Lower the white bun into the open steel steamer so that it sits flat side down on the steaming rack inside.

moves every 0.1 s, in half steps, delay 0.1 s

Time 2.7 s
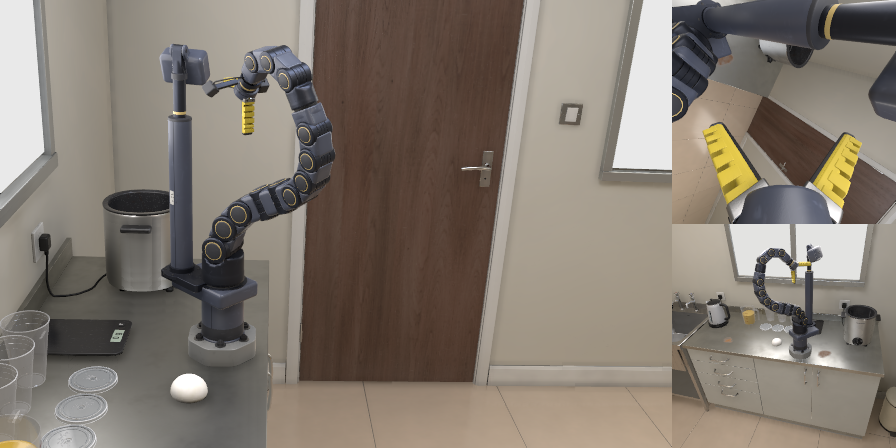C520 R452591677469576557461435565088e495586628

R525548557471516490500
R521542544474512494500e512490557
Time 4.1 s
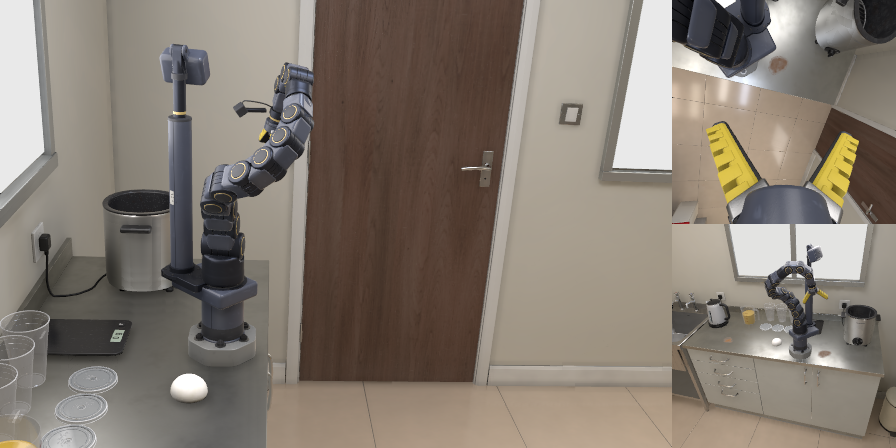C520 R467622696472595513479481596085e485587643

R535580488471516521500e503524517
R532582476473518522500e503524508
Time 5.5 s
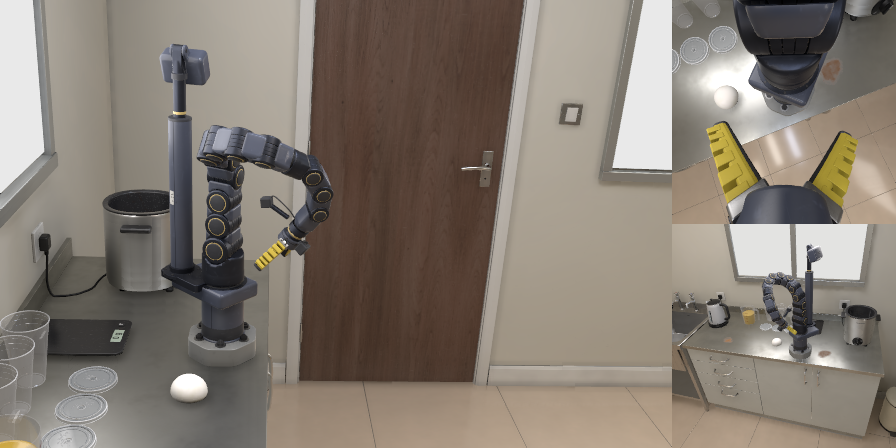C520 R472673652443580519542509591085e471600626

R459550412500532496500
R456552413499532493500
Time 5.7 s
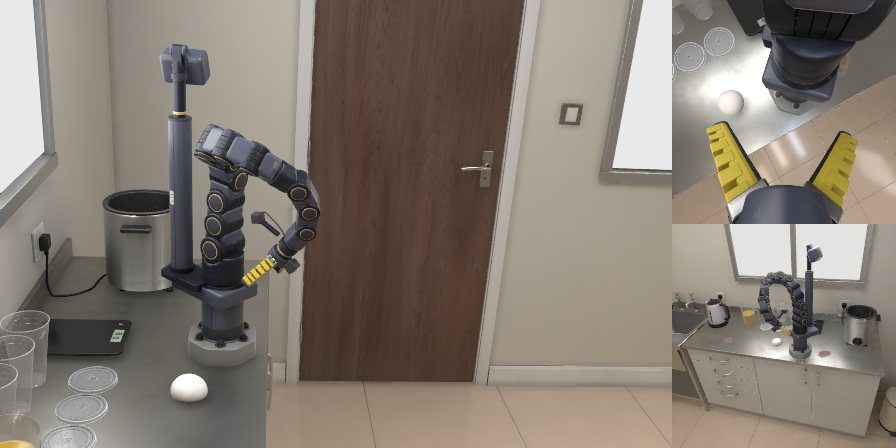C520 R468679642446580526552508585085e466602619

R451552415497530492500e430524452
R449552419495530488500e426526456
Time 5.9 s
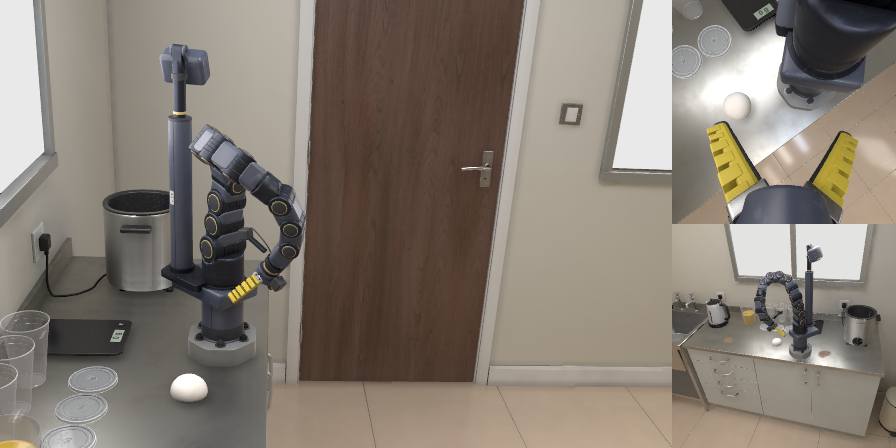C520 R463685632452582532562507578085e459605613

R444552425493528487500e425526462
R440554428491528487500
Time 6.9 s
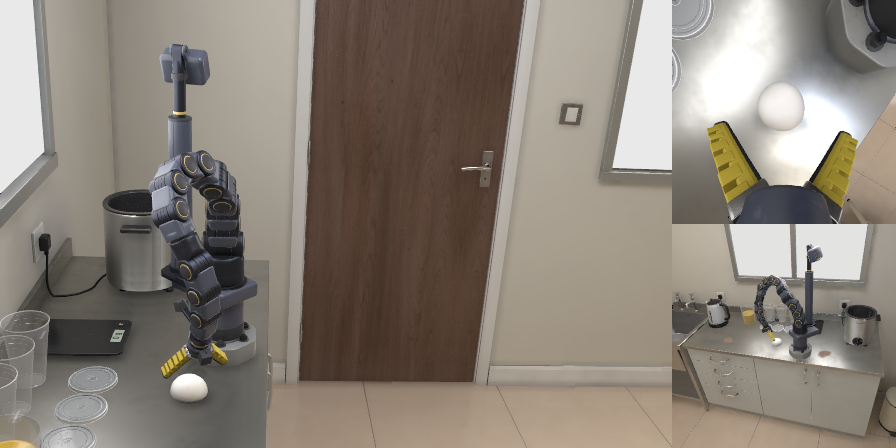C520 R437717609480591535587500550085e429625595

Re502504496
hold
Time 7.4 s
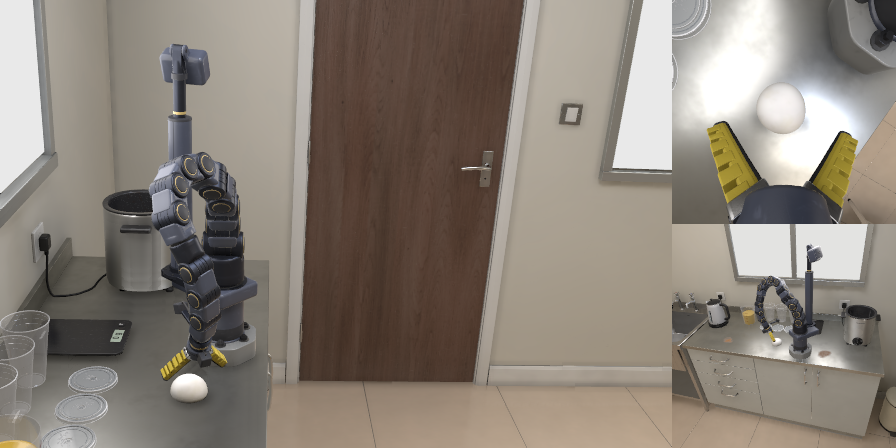C520 R436718609480592535587500550085e430626595

R487546516
R485548517500500500497
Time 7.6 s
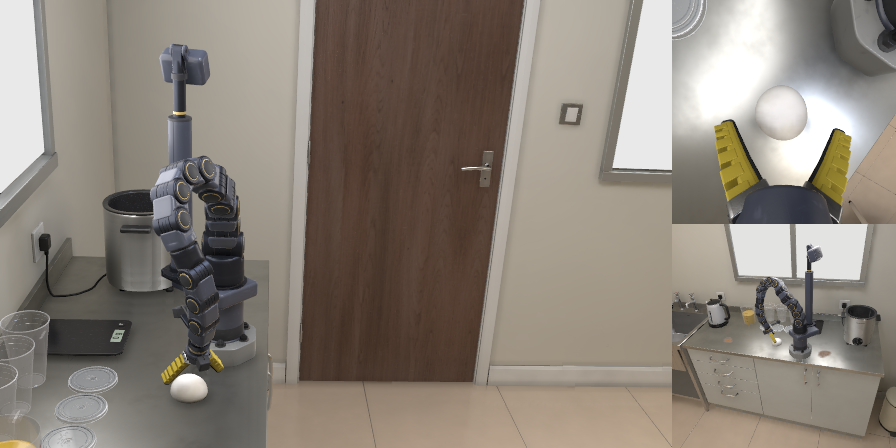C520 R435722610480591535587500549077e431629593

R487544516
R492532512
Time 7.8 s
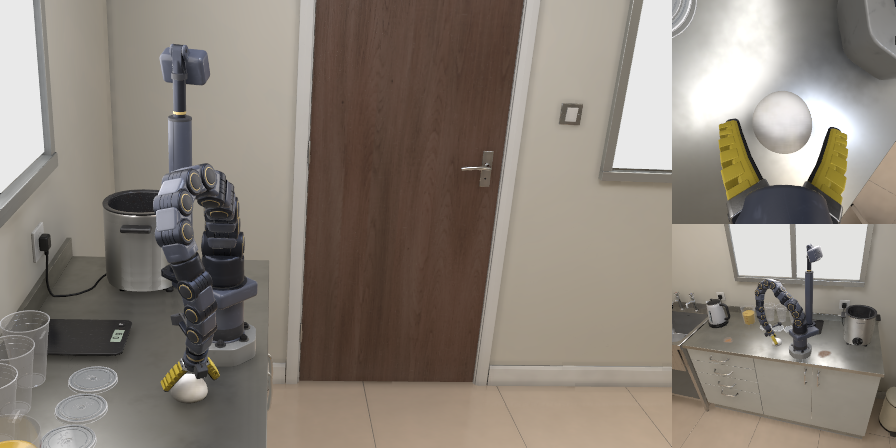C520 R433729613479591536587500550075e433636589

R495516506
hold
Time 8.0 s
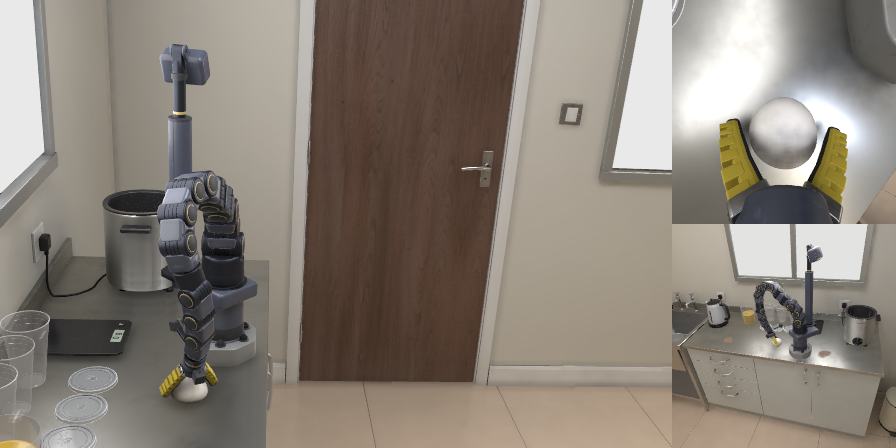C520 R433731614479591536587500550075e434638588

R501500498
R501500498501500498481
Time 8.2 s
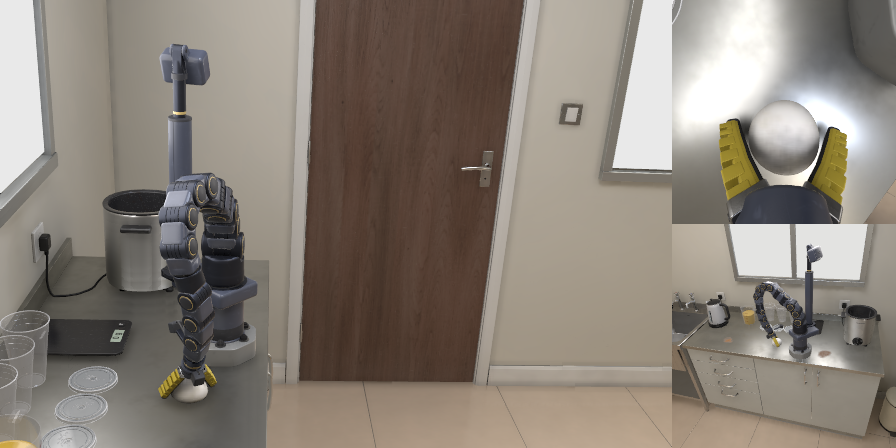C520 R432732614479591535587500550075e435638588

hold
R500500500
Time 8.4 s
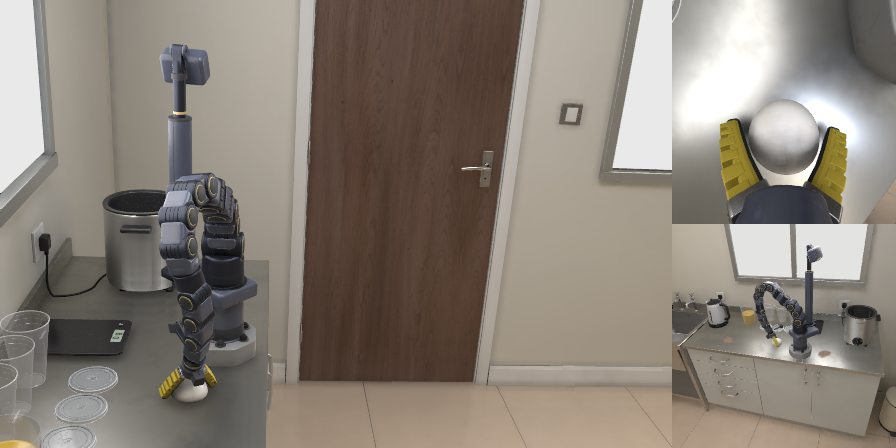C520 R432732614480591536587500550070e434639588

hold
hold
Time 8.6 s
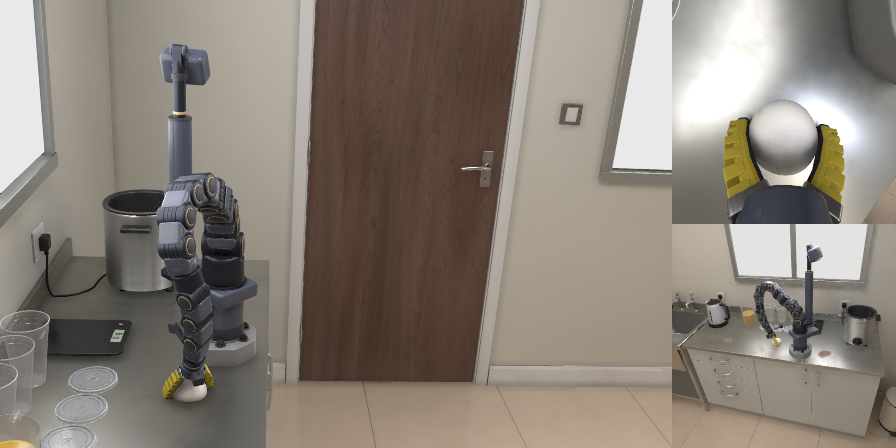C520 R432732614480591536587499550064e434639588

hold
hold
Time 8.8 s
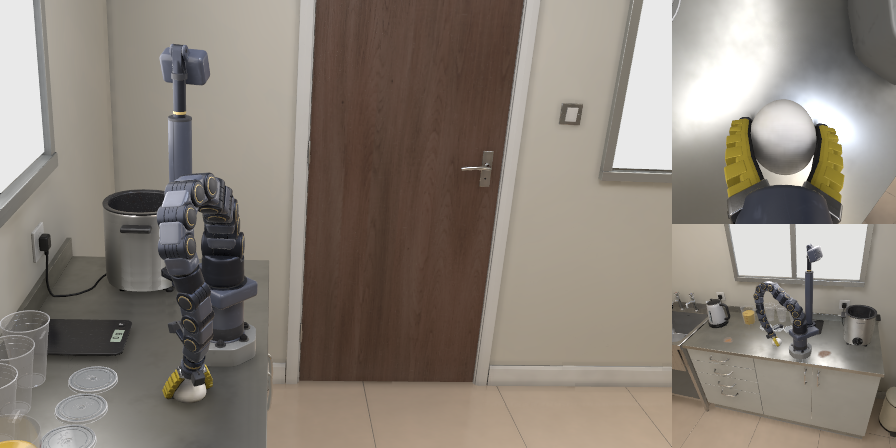C520 R432732614480591536587500550062e434638588

hold
hold
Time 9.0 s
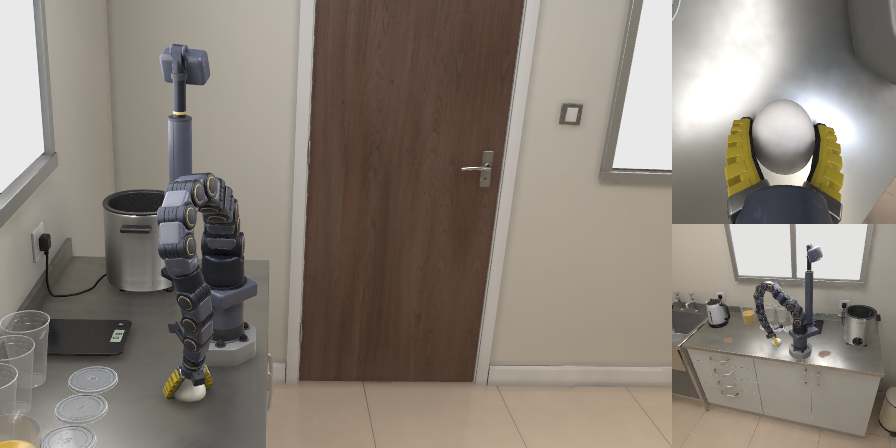C520 R432732614480591536587500550061e434638588

R500478500
R503452499
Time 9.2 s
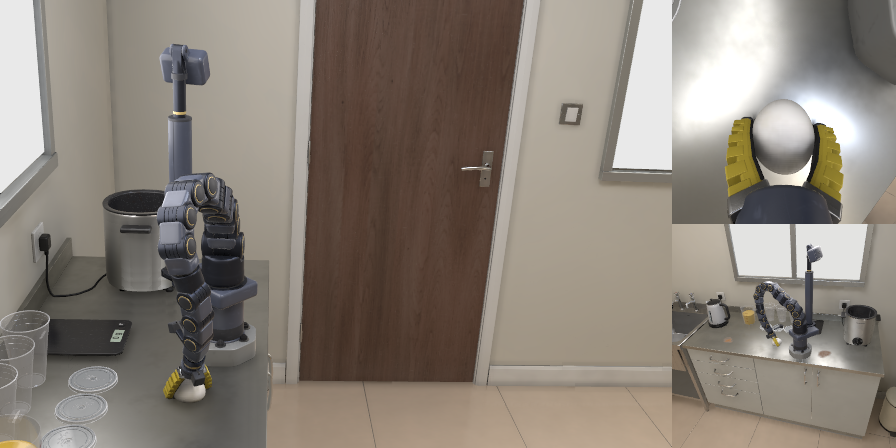C520 R432732614480591536587500550060e434638588

R513432502499496502500
R527422504500494500500
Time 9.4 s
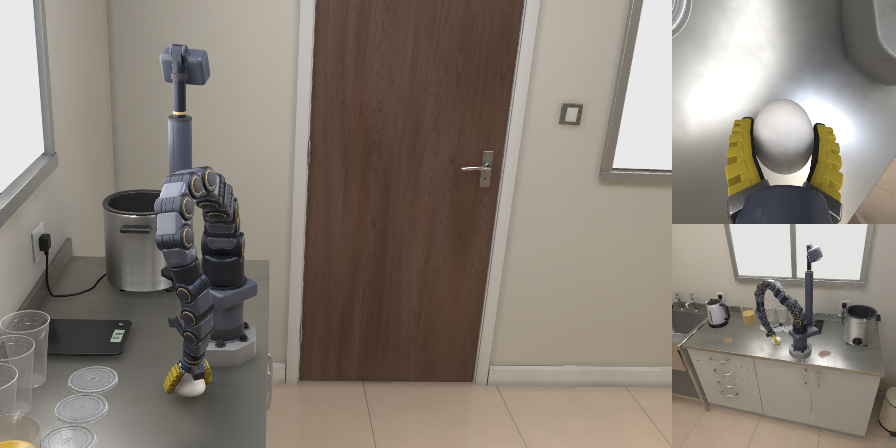C520 R433726613480591535587500549060e432633591

R553424506502488501500
R576430509502484501500e540450531
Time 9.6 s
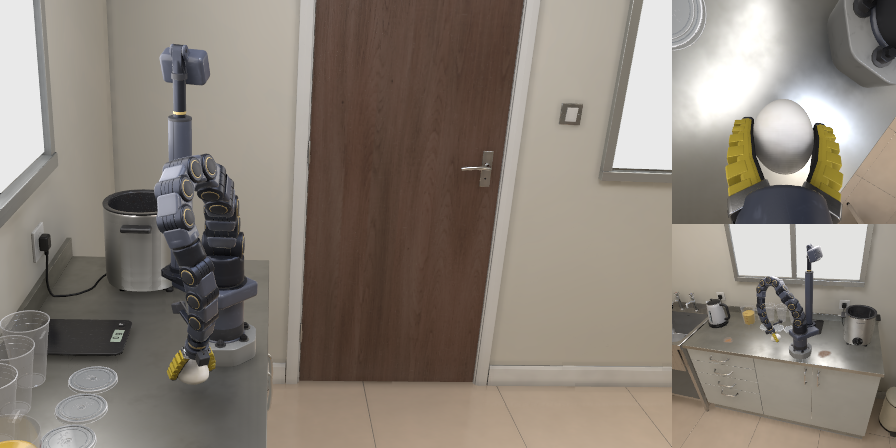C520 R435718614479592534586500551059e432625595

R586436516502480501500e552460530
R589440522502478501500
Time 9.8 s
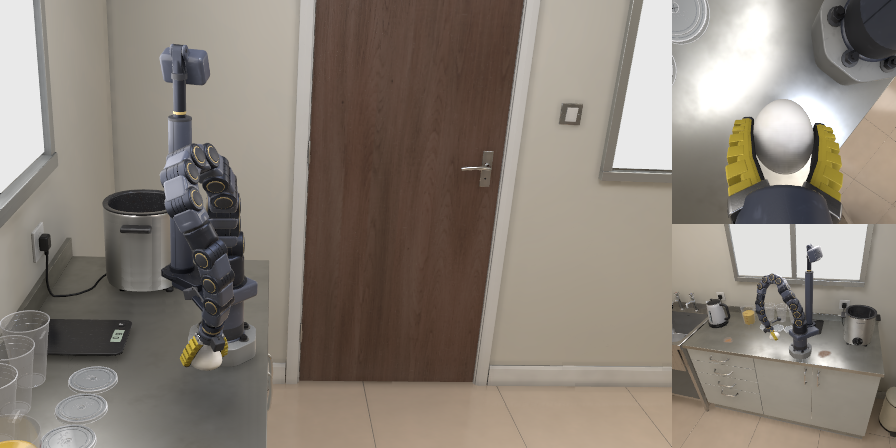C520 R444710615477591534582500557059e436619599

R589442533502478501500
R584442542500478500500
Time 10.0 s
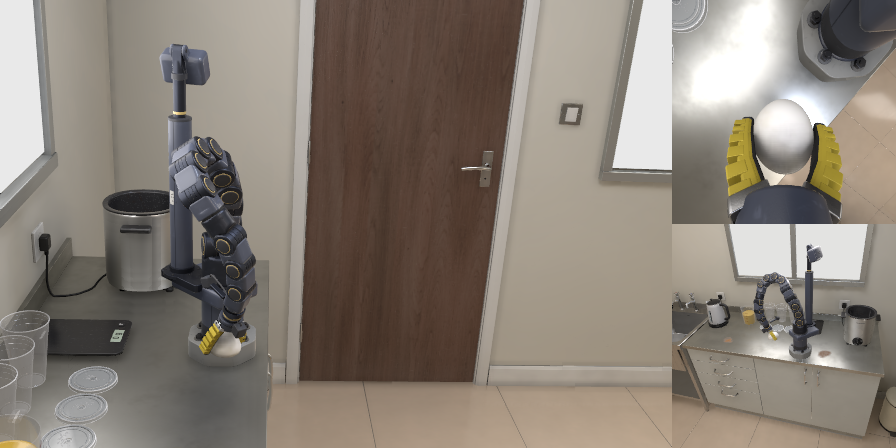C520 R454703617474591532577500563059e443615603

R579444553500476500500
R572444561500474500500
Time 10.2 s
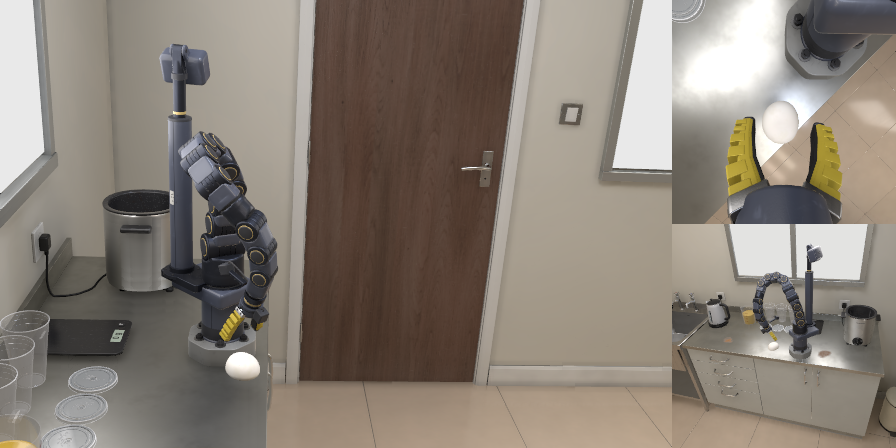C520 R463696622471591530572500570058e450611607

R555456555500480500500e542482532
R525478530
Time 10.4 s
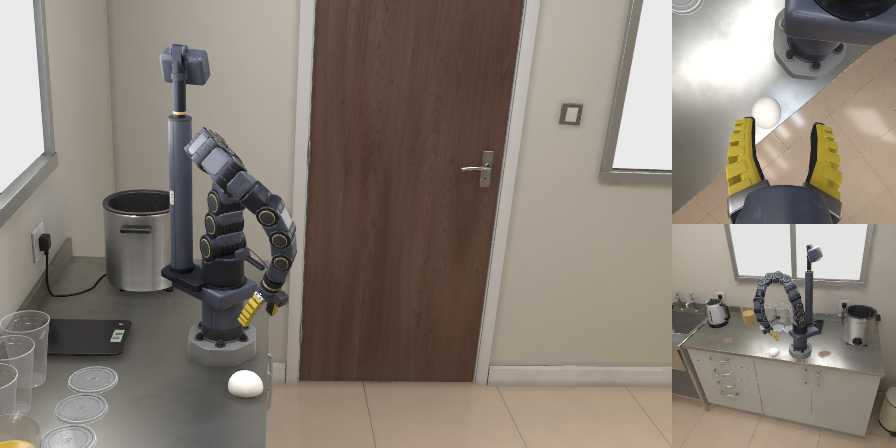C520 R471690629469591527565500576058e456607611

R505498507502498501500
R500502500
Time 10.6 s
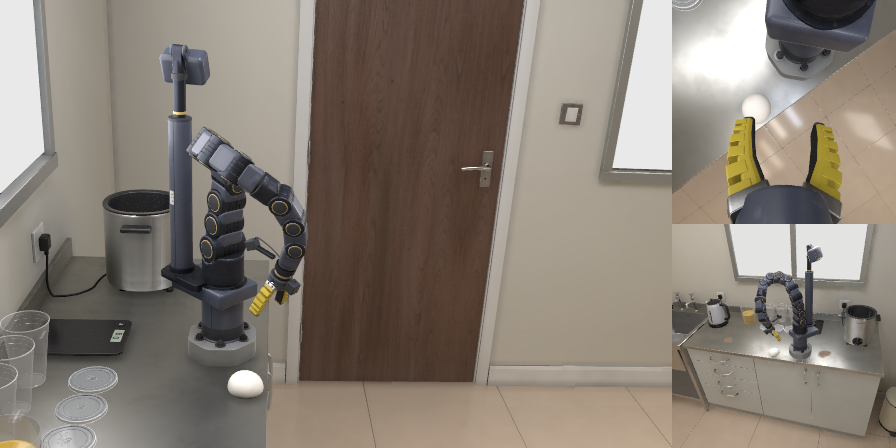C520 R474687633468591525562500579058e458606613

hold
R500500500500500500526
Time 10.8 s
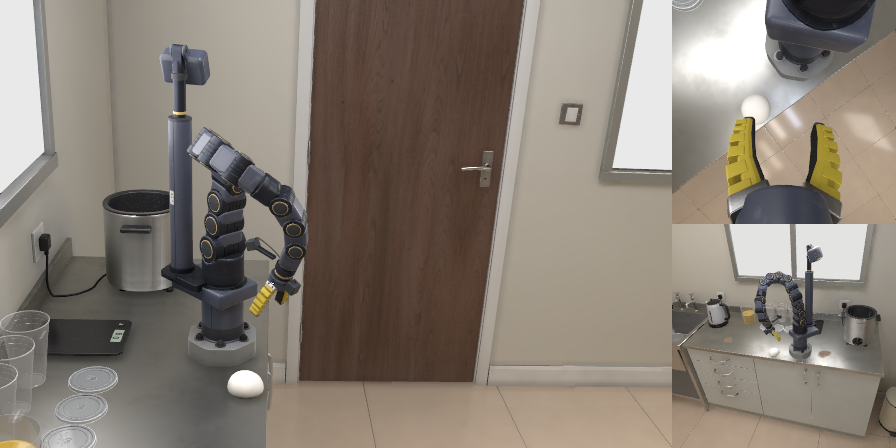C520 R474687633467591526561500579058e458606613

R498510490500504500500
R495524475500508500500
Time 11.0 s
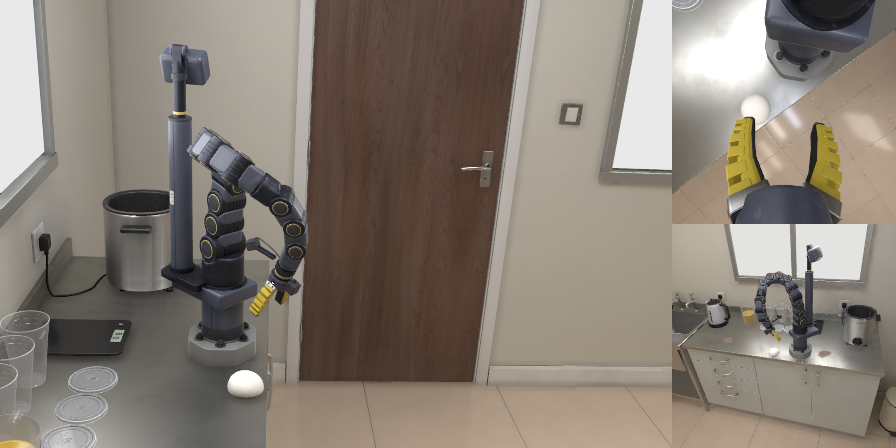C520 R474687633467591526561500579059e458606613

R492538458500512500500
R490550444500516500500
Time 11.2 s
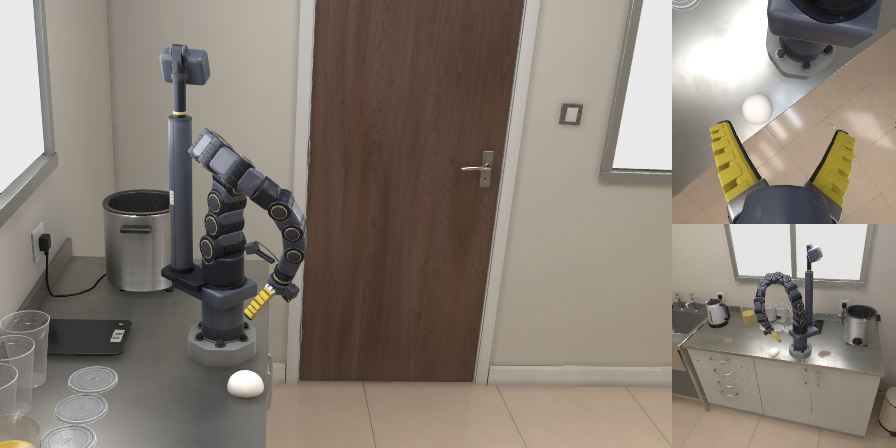C520 R474690630468591527564500577084e458608611

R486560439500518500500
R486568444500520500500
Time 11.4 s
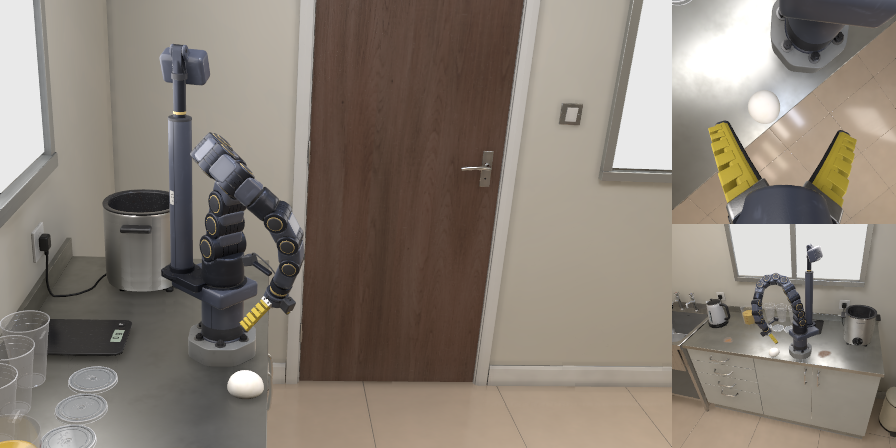C520 R473695624469591529568500573084e459611607

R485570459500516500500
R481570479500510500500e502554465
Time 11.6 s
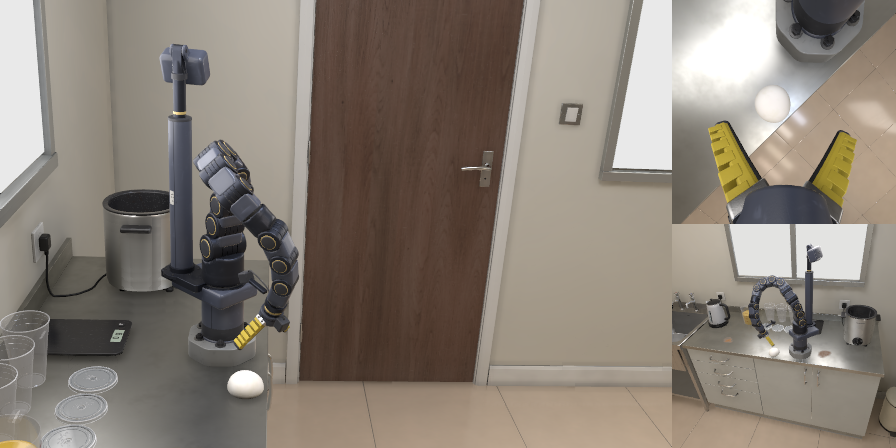C520 R471703617471591531574500568084e459617601

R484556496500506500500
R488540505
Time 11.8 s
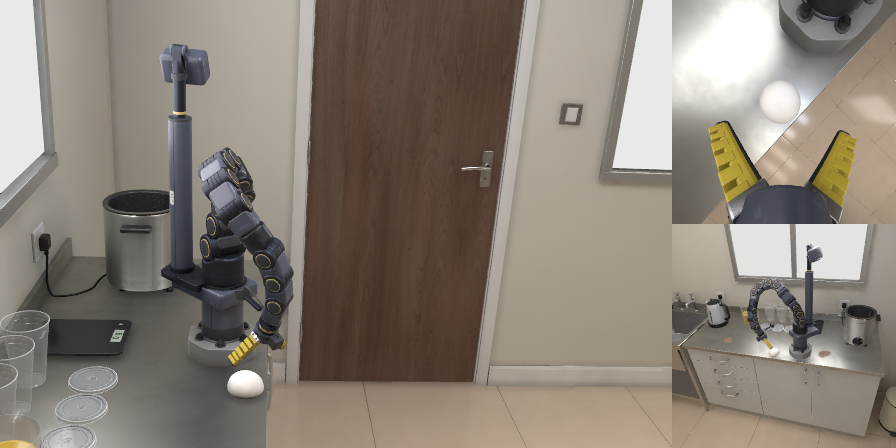C520 R469711615472590532576500565084e459623597

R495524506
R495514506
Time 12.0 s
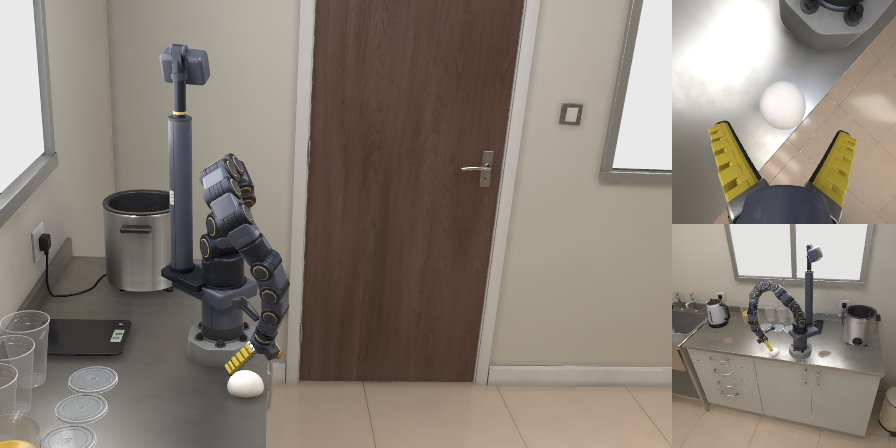C520 R467716615473590533577500564084e460627595

hold
hold
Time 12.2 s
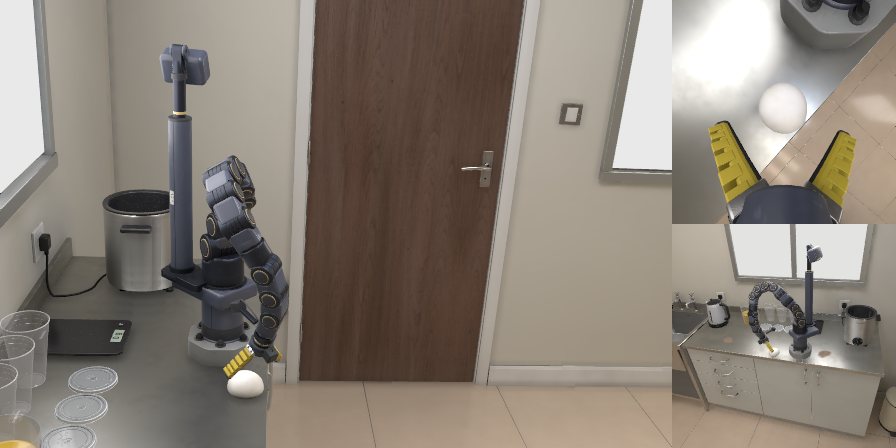C520 R467718616473590533577500564084e461628595

R495520506500500500497
R489540513
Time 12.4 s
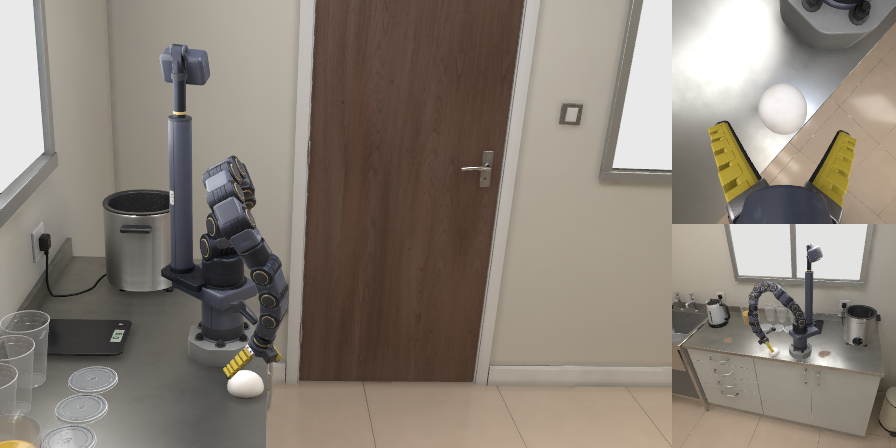C520 R467718616473591533577500564084e461628595

R485550517500500500494
R485552517500500500494
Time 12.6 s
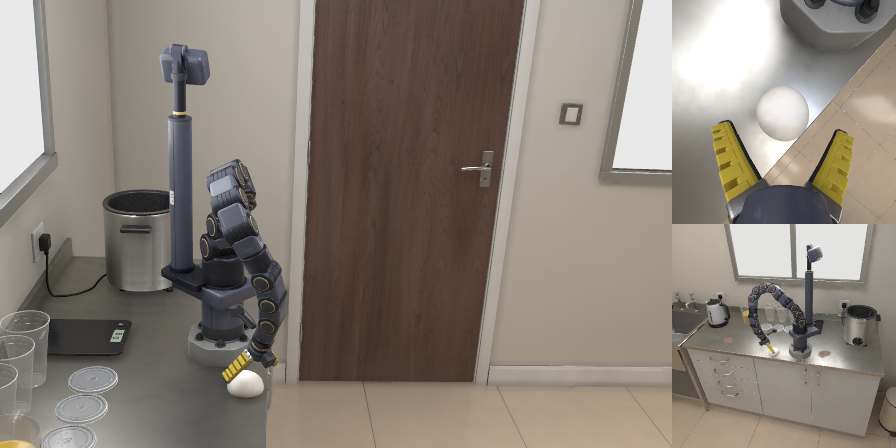C520 R466722617473590533577500564082e463631594

R486546515
R487534512
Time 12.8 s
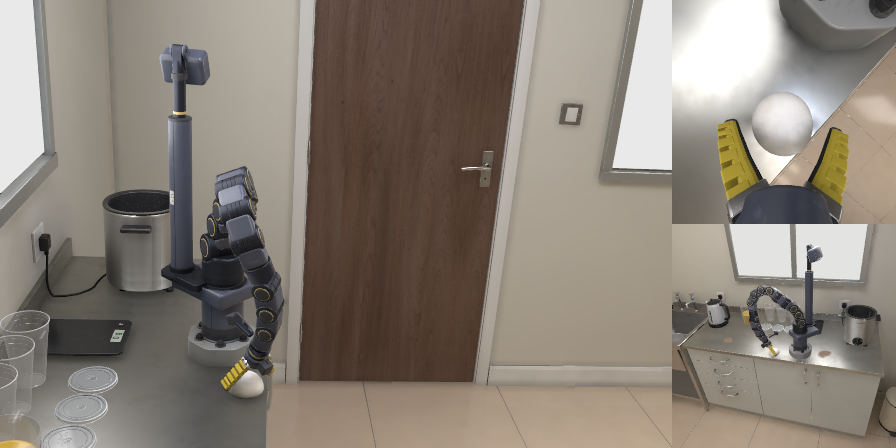C520 R464728619472590533577500564077e467636592

R495518506
hold
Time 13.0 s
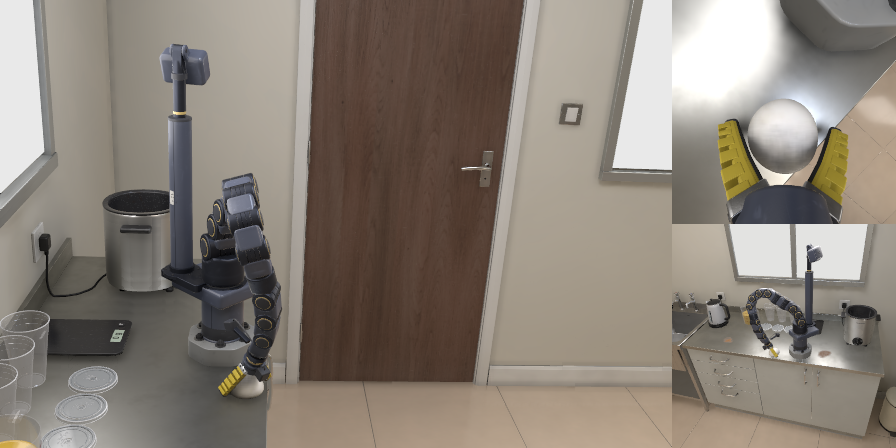C520 R462733621472590533577500564076e470641592

R500500500
R500500500501502498479
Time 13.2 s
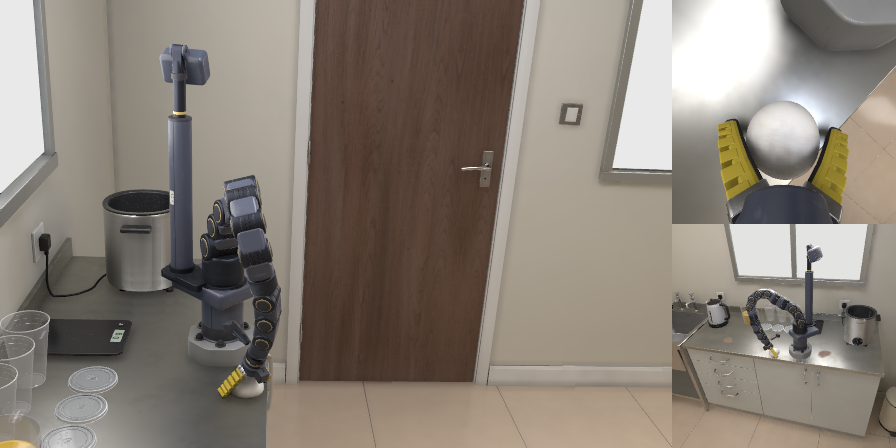C520 R463733621472591532577500564076e470641592

hold
R500500500500500500500
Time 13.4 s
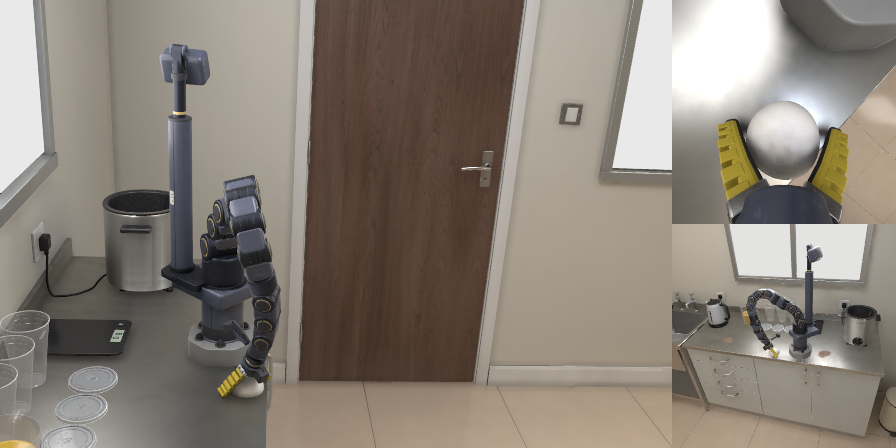C520 R462733621473591533577500564074e469641591

hold
hold
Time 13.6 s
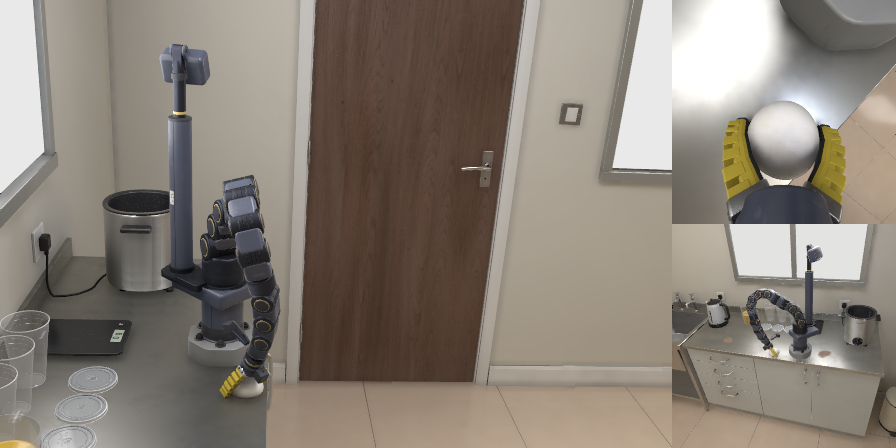C520 R462733621473591533577500564066e469641591

hold
hold
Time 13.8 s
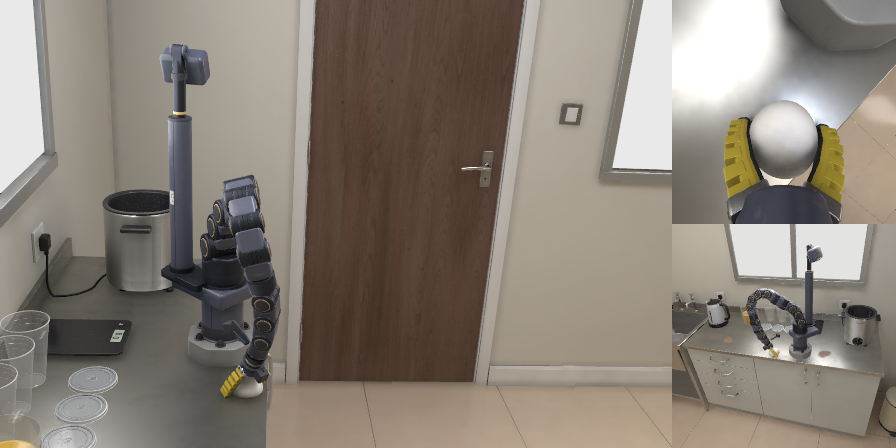C520 R462733621473591533577500564064e469641591

hold
hold
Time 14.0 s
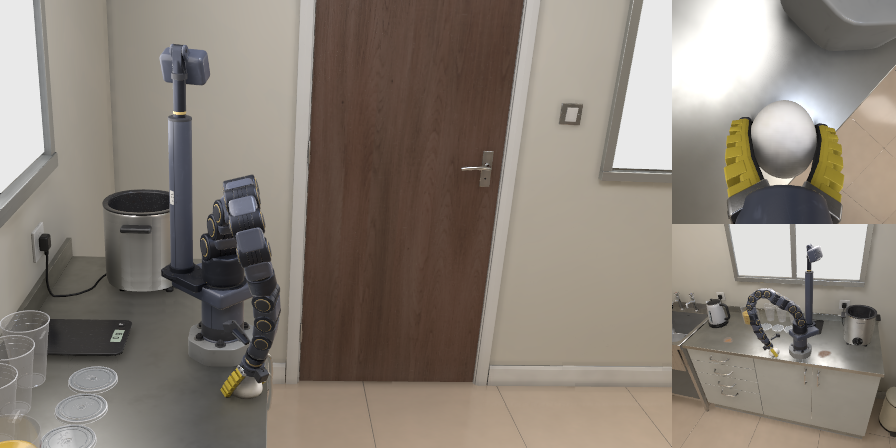C520 R462733620473591533577500564063e469641591

R500484500
R500464500e471468508
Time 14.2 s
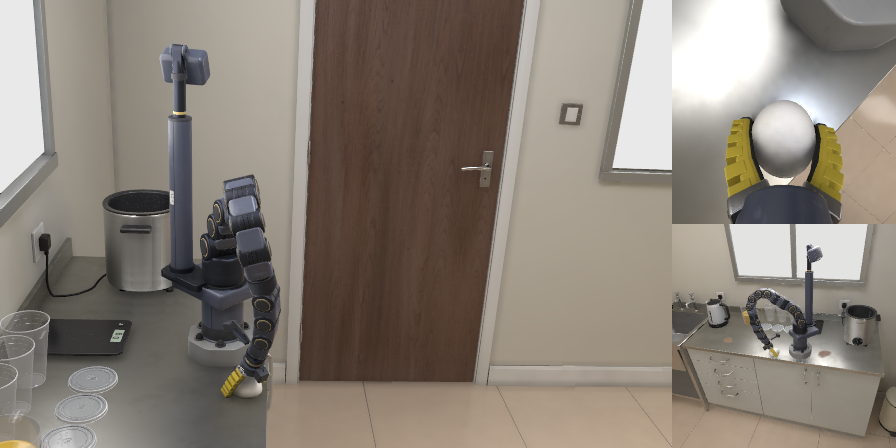C520 R462733620473591532577500564061e469640592

R500460500e469464509
R499466502e478472509
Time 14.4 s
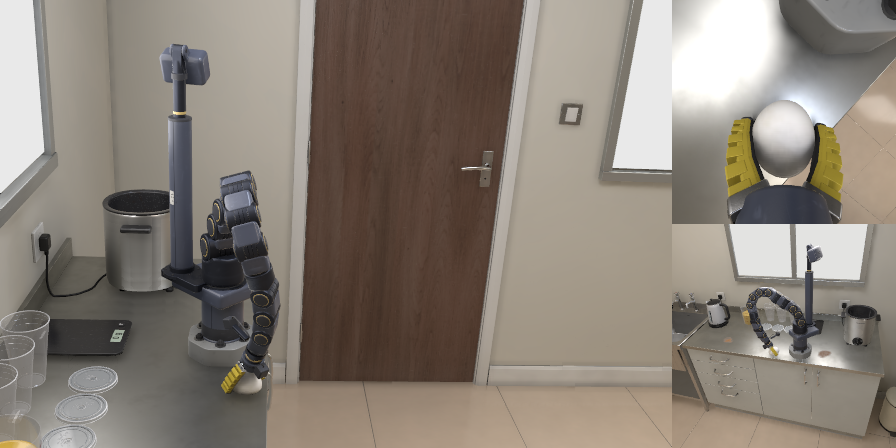C520 R462729620473591533577500564060e467637592

R502480501e488484505
R500494500e496496503
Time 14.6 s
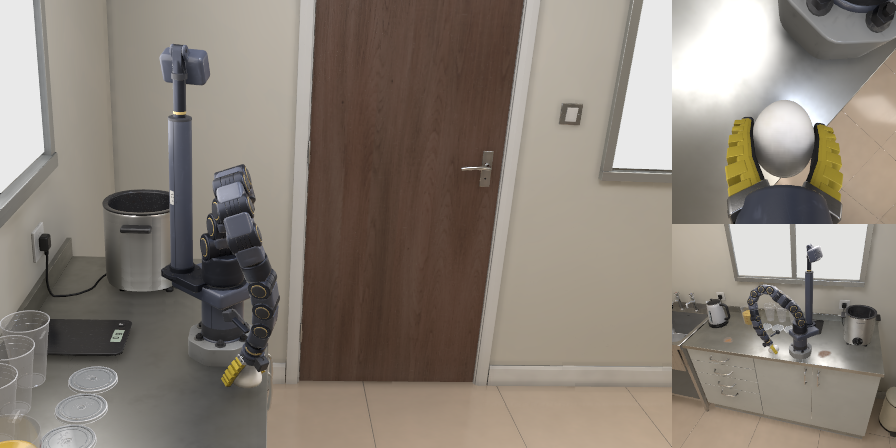C520 R462725621473591533577500564060e464633593

hold
hold
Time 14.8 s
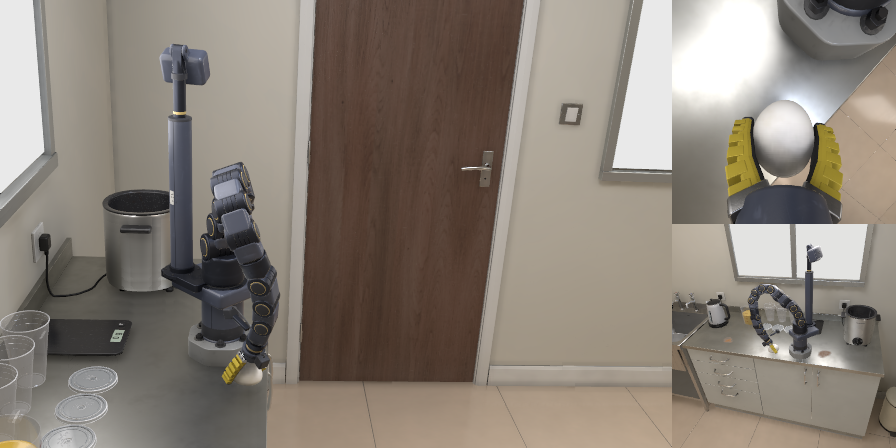C520 R462724620473591533577500564059e464633593

R512484508500496500500
R523468516500492500500
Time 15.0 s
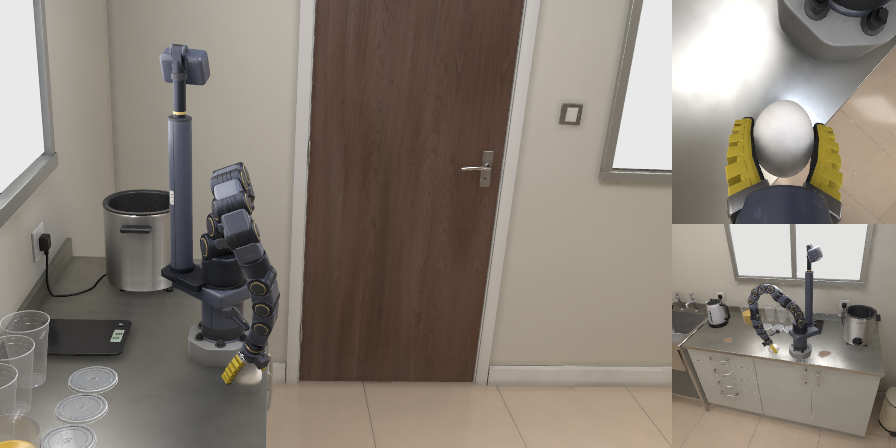C520 R462724621473591533577500564059e463633593

R534456526501488503500
R546448532502484501500
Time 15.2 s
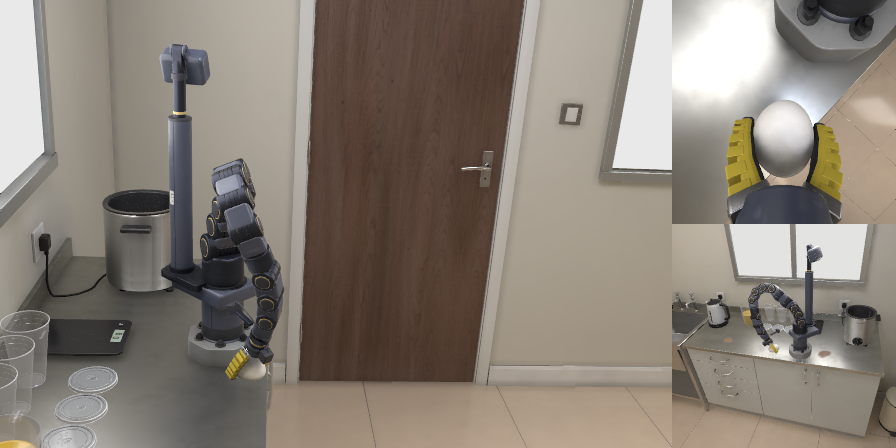C520 R465721622472590532575500566059e465630596

R556446544500480500500
R560450555500476500500e548466551
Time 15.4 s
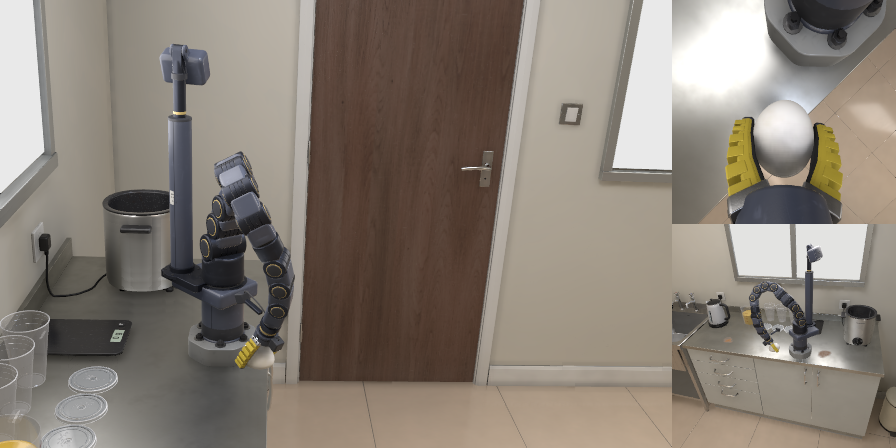C520 R470715626470590531571500570059e469625600

R560452564500476500500e549470554
R555452570500476500500e549470558
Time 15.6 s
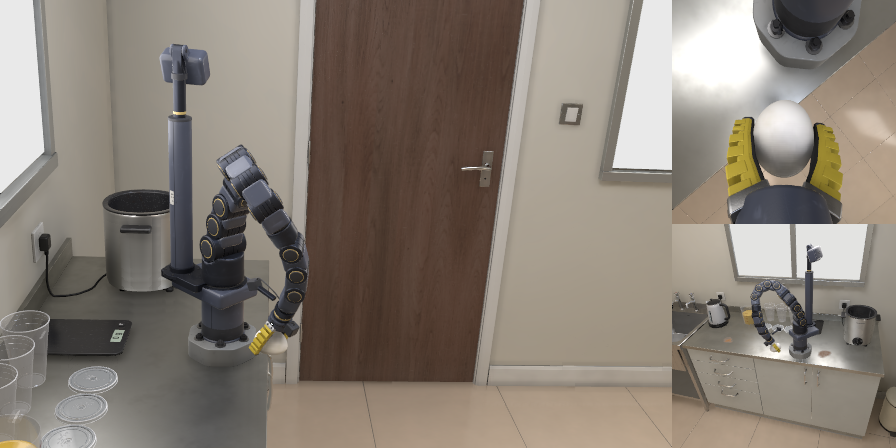C520 R477709632467590528564500577059e474621606

R546452577500474500500e549470563
R538454580500474500500e544472564
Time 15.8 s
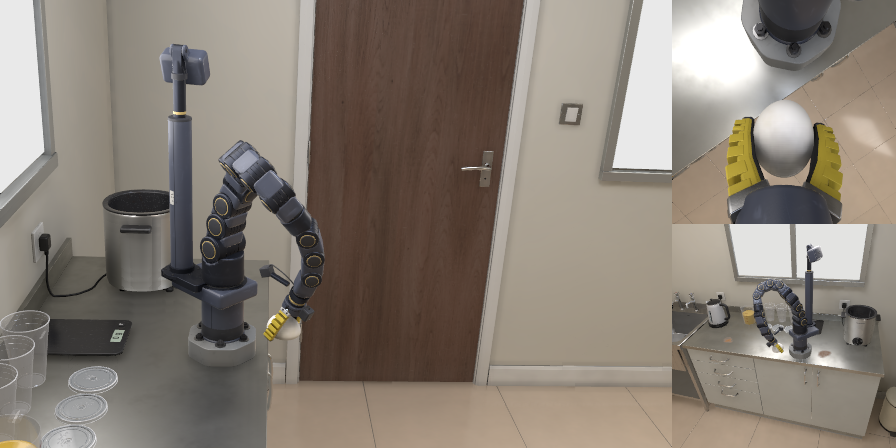C520 R484702642464590523555500584059e483615616

R529454584500476500500e537472565
R519454588500476500500e533474568
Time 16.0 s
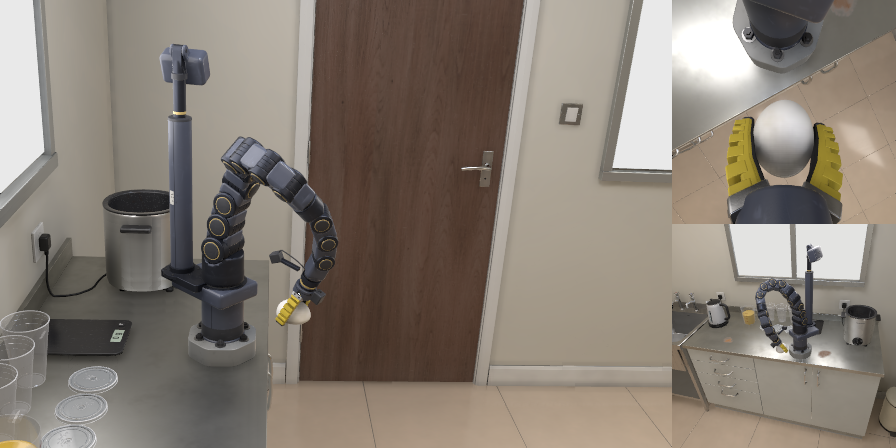C520 R488698649462590521548500588059e485614620

R511456590500476500500e529476568
R501458592500476500500
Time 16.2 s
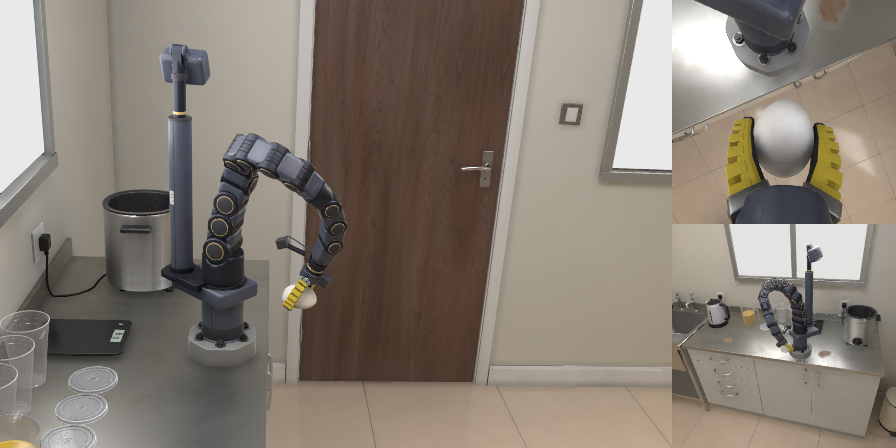C520 R490693659461590517540500592059e488611627

R492460592500476500500
R484462590500478500500
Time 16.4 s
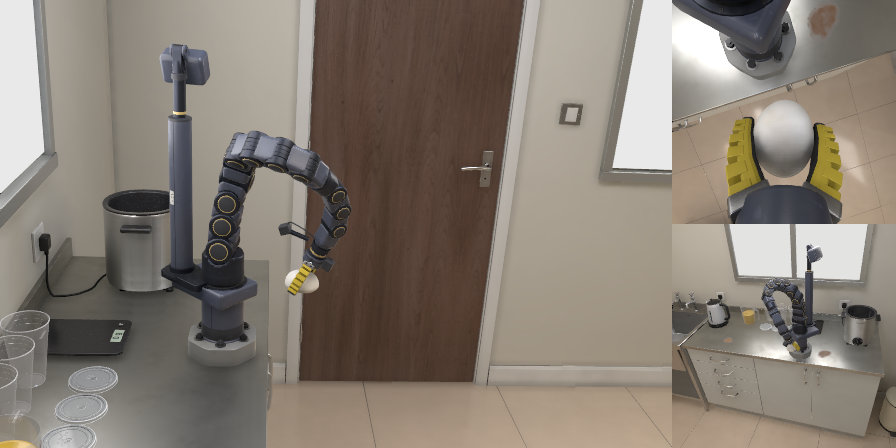C520 R490688669459590513531501595059e491608635

R475462590500480500500
R467464589500480500500
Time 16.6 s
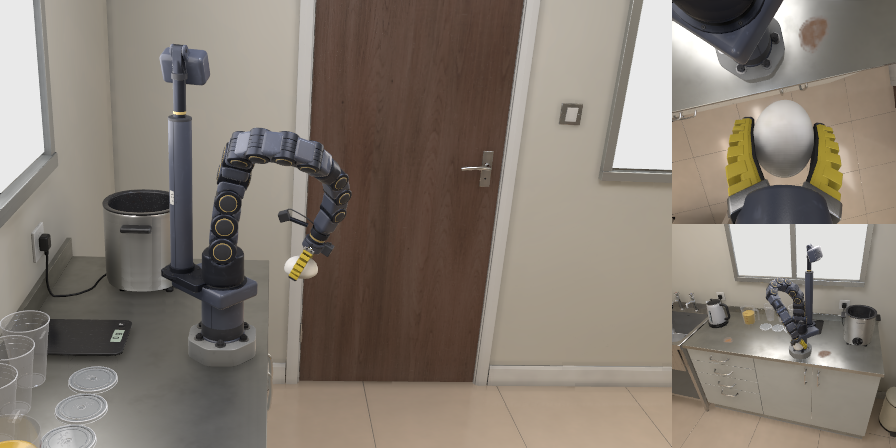C520 R489684680458590509523501597059e493605644

R459466587500480500500e503484571
R453468584502480501500
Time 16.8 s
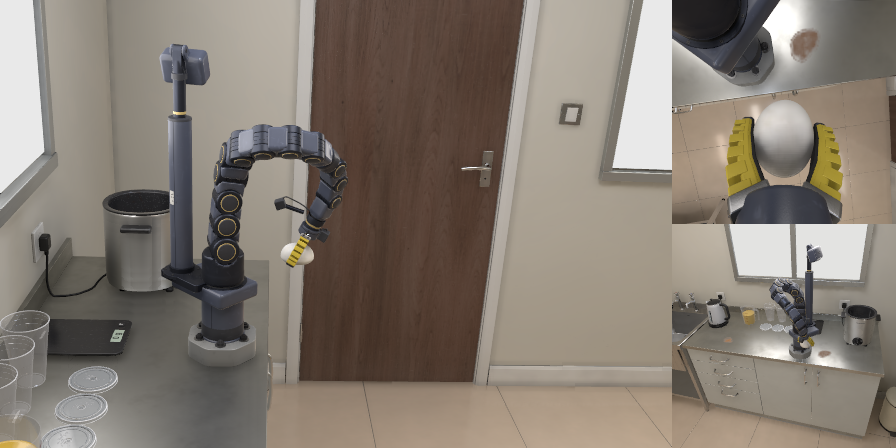C520 R485680690458591506515501599059e494603652

R448470581502482501500
R445472578501482498500
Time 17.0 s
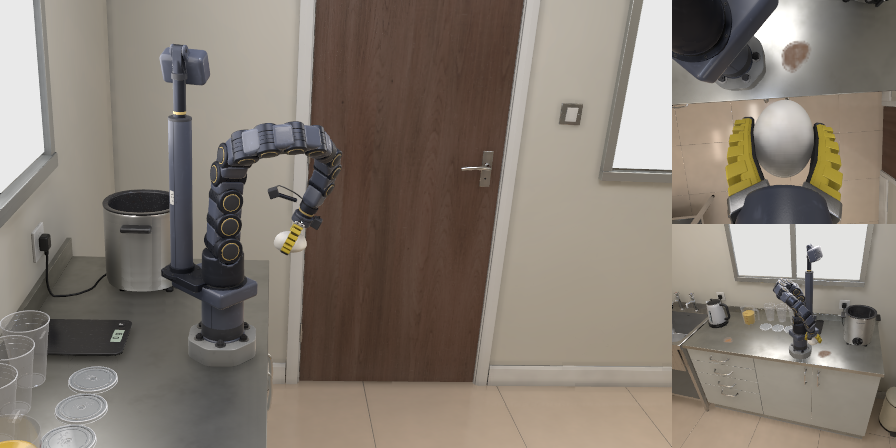C520 R480676699457590503507501600059e494601660

R442472576501484498500
R436472575500484500500
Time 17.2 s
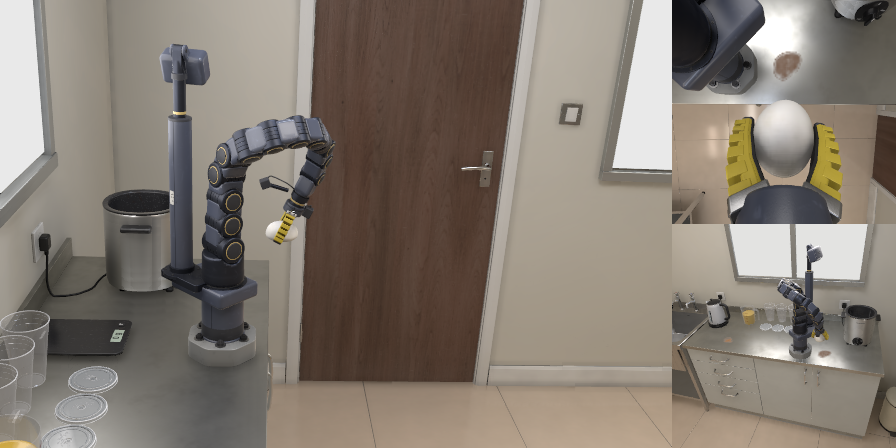C520 R474673708458591500500500600059e493599669

R431474571500484500500e478488579
R428476567500486500500
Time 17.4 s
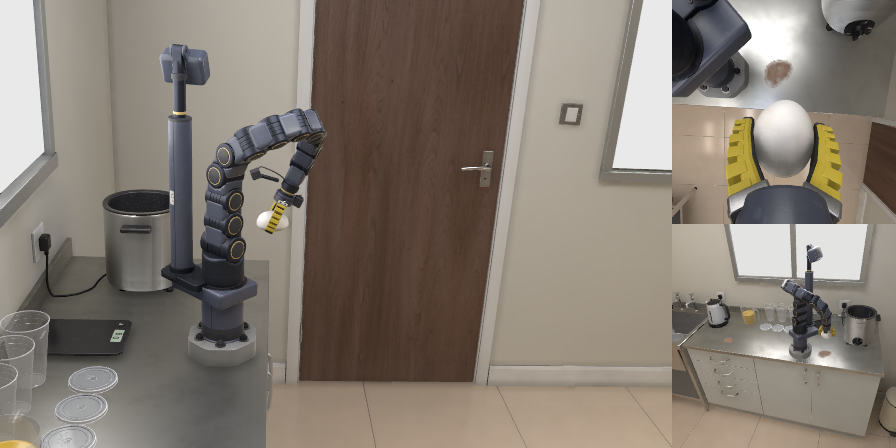C520 R467670717458591497494500600059e490596678

R427476566502488501500
R423478564502488501500
